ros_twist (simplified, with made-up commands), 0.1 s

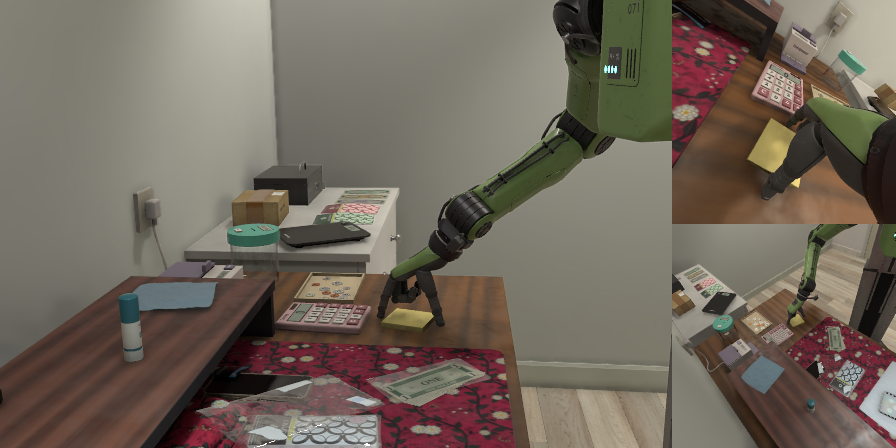R 289 -407 763, 3 4 -100, 82 -57 0, 71, tips 16 -11 123, 16 105 124, 6 44 71, -10 41 63. Camera 654 878 1258, -17 -96 -23, -98 18 -3

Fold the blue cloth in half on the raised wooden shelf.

twist: {linear: {x: 0.000, y: 0.000, z: 0.000}, angular: {x: 0.00, y: 0.00, z: 0.00}}
gripper: {position: 0.071}
thumb: {thumb_x: 0.000, thumb_y: 0.000, thumb_z: 0.000}
index: {index_x: 0.000, index_y: 0.000, index_z: 0.000}
middle: {middle_x: 0.000, middle_y: -0.005, middle_z: 0.011}
ring: {ring_x: 0.000, ring_y: 0.000, ring_z: 0.000}
